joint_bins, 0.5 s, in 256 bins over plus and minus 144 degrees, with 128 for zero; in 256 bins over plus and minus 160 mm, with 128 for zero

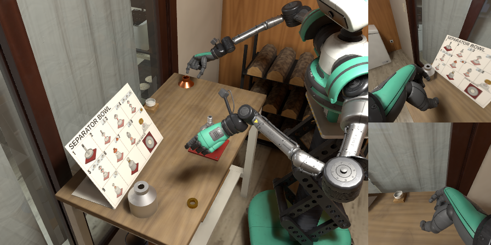R joints 47 80 -70 93 51 -15 91, 545 -420 935, 40 53 -75, 79 -61 0, 36, tips 15 11 125, 15 82 125, 6 44 74, -10 40 66, -22 39 59. L joints 45 65 -54 126 24 -68 120, 519 205 1035, 45 -45 -77, -71 -71 0, 34, tips 15 -13 124, 15 -80 125, 6 -44 74, -10 -40 66, -22 -39 60. Torso joints 337. Base. Camera 493 1097 1846, 5 -78 -63, -100 -6 -2

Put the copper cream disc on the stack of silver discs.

125 122 130 116 109 124 152 98 128 128 128 128 128 128 128 128 128 128 128 128 128 128 128 128 128 128 128 128 128 128 90 128 128 128 128 128 128 128 128 128 128 128 128 128 128 128 127 128 128 128
